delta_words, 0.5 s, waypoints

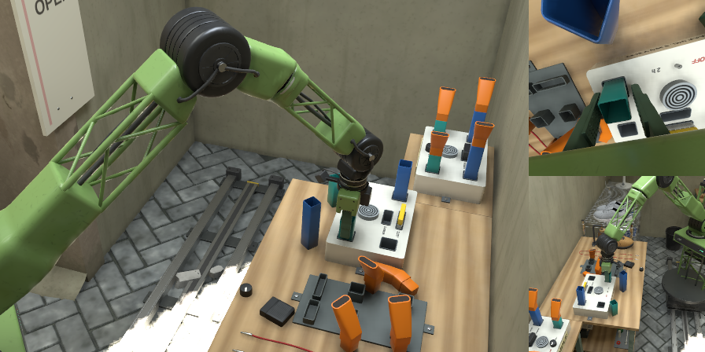R 211 967 1124, 0 100 0, 31 0 95, 47. Base. Camera 1049, 0 58 81, 100 -1 0

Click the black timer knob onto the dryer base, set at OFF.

R left 49 up 61 near 26 tipaway 0 B500500500
